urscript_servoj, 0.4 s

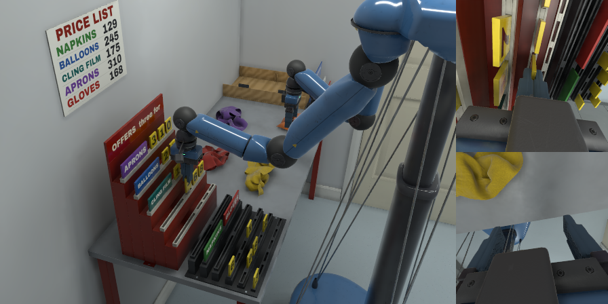R joints 24 -4 118 0 -114 -23, 371 -342 213, 0 0 -100, 0 -100 0, 94. L joints -2 28 76 0 -104 -88, 601 198 221, 0 0 -100, -100 0 0, 5. Torso joints 845. Base. Camera 66 1286 1097, 28 -79 -54, -94 -34 1
servoj([0.4106, -0.0676, 2.0634, 0.0012, -1.9949, -0.4094]) # right
rq_move(0) # right
servoj([-0.0359, 0.4922, 1.3300, -0.0030, -1.8211, -1.5319]) # left
rq_move(242) # left
set_torso([0.845])
set_base([0.000, 0.000, 0.0000])

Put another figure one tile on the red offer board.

servoj([-0.0370, 0.4880, 1.3104, -0.0032, -1.7975, -1.5308]) # left
rq_move(255) # left
set_base([0.000, 0.000, -0.0002])
